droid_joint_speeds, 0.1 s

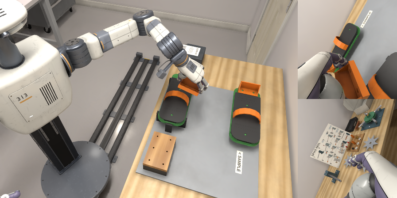R joints 25 69 7 142 -122 71 -43, 485 -255 328, 64 74 -20, 69 -67 -29, 96, tips 15 -12 123, 21 106 124, 4 106 125, -13 107 122, -28 104 102. L joints 100 80 -82 114 -115 94 -145, 480 462 200, -16 29 -94, -97 -22 10, 83, tips 15 0 124, 23 -97 125, 6 -98 125, -10 -43 56, -22 -42 51. Torso joints 642. Base. Camera 788 -139 880, -43 48 -76, 75 66 -1

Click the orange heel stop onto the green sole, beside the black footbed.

[0.00, 0.00, 0.00, -0.01, 0.00, 0.00, -0.01, 0.00, 0.000, 0.000, 0.000, 0.000, 0.000, 0.000, 0.000, 0.000, 0.000, 0.000, 0.000, 0.000, 0.000, 0.000, 0.000, -0.03, 0.28, -0.03, 0.33, -0.57, 0.34, -0.18, 0.29, 0.000, 0.000, 0.000, 0.000, 0.000, 0.000, 0.000, 0.000, 0.000, 0.000, 0.000, 0.000, 0.000, 0.000, 0.000, 0.000, 0.000, 0.000, 0.00]
